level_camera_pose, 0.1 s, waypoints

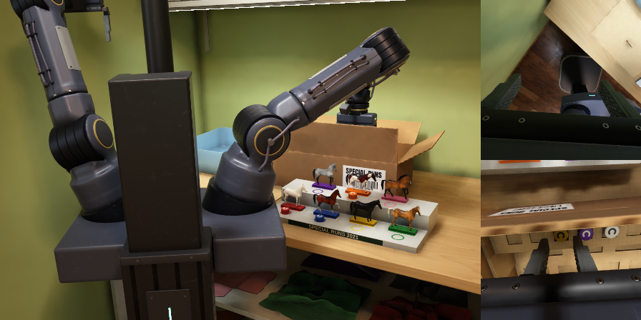R 333 432 1413, -2 100 -5, -86 1 52, 33. L -447 61 1436, 0 100 0, 100 0 4, 110. Base. Camera 565, -1 30 95, 100 4 0
R583608603498600495414501552033 L388515609500600500600500504110 B500500500

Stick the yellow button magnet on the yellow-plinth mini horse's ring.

R583617603498600495415501552033
